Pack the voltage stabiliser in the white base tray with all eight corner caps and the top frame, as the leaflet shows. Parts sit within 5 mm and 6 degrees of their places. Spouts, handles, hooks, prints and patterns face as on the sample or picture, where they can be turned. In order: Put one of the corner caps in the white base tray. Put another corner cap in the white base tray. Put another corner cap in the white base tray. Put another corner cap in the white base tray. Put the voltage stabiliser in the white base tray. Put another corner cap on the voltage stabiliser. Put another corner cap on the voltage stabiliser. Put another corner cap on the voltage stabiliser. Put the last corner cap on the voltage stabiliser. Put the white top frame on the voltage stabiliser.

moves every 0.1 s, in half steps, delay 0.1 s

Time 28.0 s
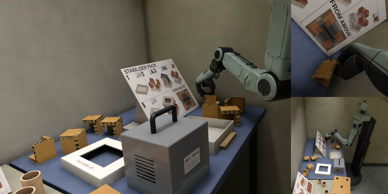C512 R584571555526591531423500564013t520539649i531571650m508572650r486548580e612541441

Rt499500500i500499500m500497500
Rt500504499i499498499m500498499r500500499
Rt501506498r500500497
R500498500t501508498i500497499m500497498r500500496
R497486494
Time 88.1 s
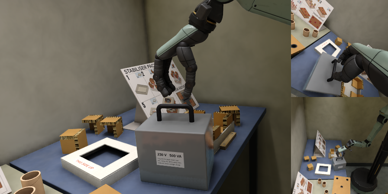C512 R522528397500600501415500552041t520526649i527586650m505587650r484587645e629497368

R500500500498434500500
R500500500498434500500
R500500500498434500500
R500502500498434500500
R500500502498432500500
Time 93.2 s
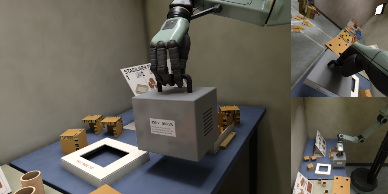C512 R523520400501600499435500424000t520550647i530562650m506561647r484563646e614486389

R514472522500536500500
R515474526500538502500i496482491m500496498r501494497
R518478531502538502500
R519482537502536502500
R521486539500536500500
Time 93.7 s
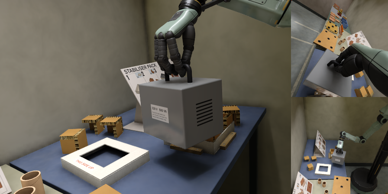C512 R526516406500600499413500450000t521550648i534560649m506560647r484564646e620490388

R522488543500538500500
R522490545502536502500
R524490547502536502500
R524490547502536500500i491484492r501492496
R524490547502536500500
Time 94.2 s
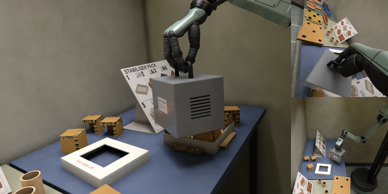C512 R533515420500600499401500487000t521550648i534559648m506560647r484564646e628494387

R524490547502538500500
R525492549502538502500
R523490549502536502500i491483491
R524490547502536500500
R524490547502536500500
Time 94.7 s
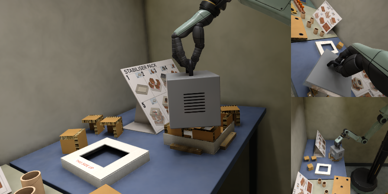C512 R538515433500600499402500519000t521550648i533559648m506560647r484564646e632495387

R524492545502536500500i495483492
R522492543502534500500
R519492537502530500500
R516496532502524500500t503525489i492481491
R512498524502518500500
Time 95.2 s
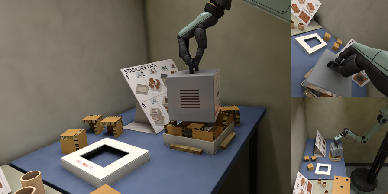C512 R544516446500600499415500552000t521549648i534559648m506559647r484564645e634496387

R511500514502514500500i494482491m500497498r501492496
R507498507t507525490i499484493m500498499
R504498501502502500500i500485493r500496498
hold
Rt506525489i498482492r500495497
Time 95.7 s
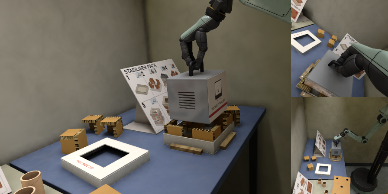C512 R546519450500600499420501560000t519550648i528562650m506559647r485562645e635496387

Ri501483494r501494497
hold
R502490498502500500500i500482492
Ri499480491r500495497
hold
